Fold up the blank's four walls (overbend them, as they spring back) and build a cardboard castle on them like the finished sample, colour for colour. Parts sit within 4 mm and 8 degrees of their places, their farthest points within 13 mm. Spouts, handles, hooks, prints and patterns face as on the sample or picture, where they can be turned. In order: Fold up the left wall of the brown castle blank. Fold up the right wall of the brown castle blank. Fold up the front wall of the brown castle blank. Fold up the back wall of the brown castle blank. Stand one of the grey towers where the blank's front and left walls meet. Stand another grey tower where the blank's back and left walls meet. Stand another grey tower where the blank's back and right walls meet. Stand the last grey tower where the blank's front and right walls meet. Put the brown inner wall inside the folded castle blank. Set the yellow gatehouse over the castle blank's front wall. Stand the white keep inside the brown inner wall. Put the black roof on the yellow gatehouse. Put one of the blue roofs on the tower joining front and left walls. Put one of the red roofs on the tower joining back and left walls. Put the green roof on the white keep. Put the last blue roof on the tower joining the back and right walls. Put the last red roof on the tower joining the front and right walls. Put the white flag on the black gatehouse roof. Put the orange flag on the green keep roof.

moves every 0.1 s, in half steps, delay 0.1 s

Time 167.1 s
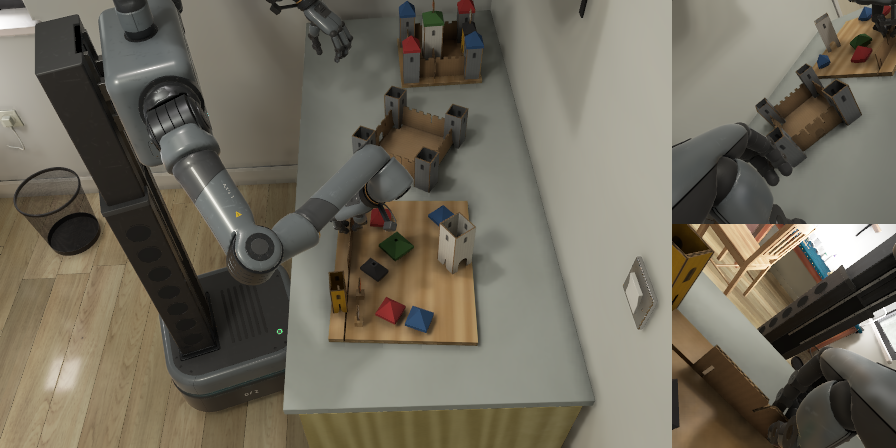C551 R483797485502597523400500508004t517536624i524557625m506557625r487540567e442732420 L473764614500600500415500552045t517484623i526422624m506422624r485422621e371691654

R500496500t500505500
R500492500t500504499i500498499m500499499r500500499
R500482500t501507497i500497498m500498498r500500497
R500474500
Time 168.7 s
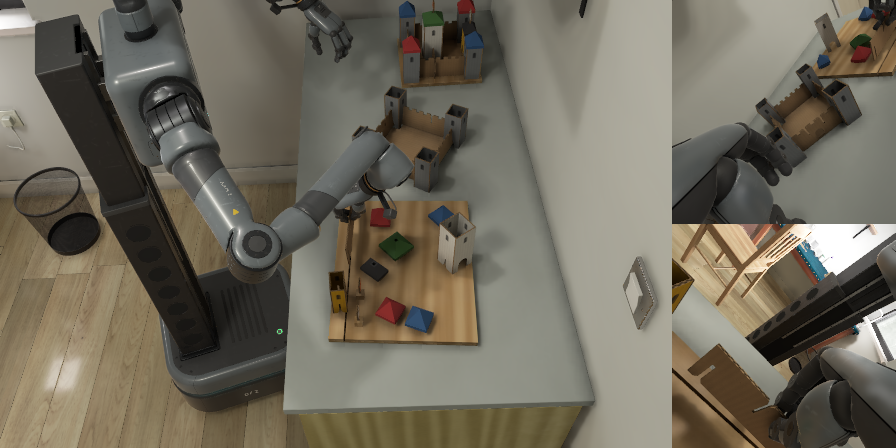C551 R484786486502597523400500508000t517538624i524554625m506554625r487541558e443729418 L473764613500600500415500552045t517484623i526422624m506422624r485422621e371691654

R533452555501508502500
R544466574501512502500
R552480585500514503500
R556488590498516501500
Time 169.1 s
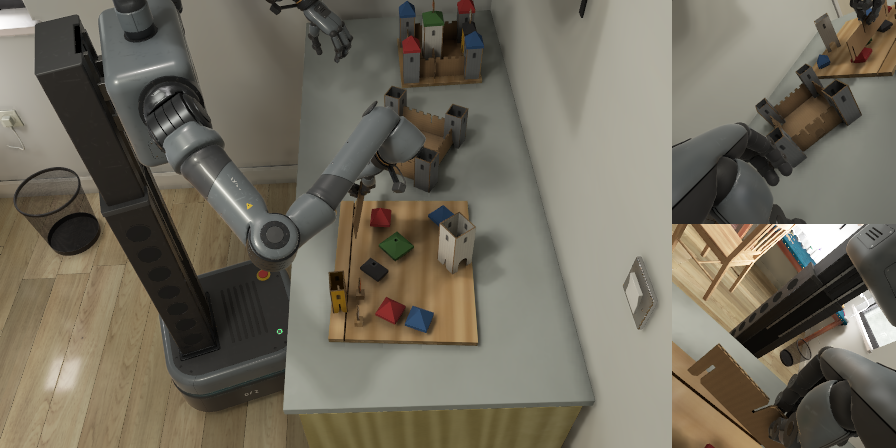C551 R491777498502597523401499516000t517538624i524554625m506554625r487541558e451730425 L473764613500600500415500552045t517484623i526422624m506422624r485422621e371691654

R555490593500516500500
R554492591503516500500
R557492592500516500500
R556492590500516500500
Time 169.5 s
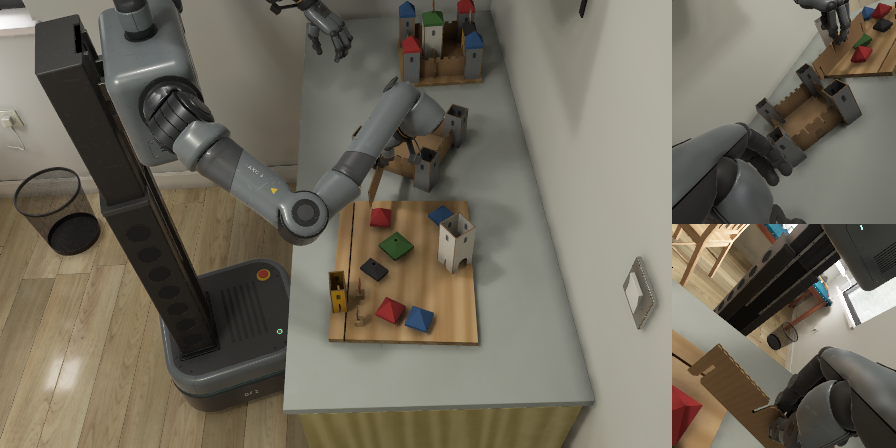C551 R505775520504597522404497528000t517538624i524553625m506554625r487541558e466734446 L473764613500600500415500552045t517484623i526422624m506422624r485422621e371691654

R555490593500516500500
R557490592500516500500
R557490592502516499500
R556492590502516499500
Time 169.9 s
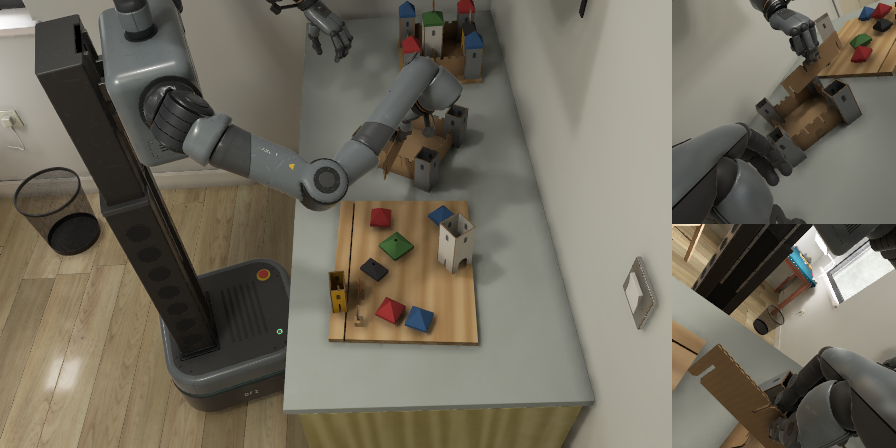C551 R518773540505598521408496539000t517538624i524553625m506554625r487541558e474731466 L473764614500600500415500552045t517484623i526422624m506422624r485422621e371691654

R556494590500516500500
R545506576500512500500
R533522555502510499500
R521530530
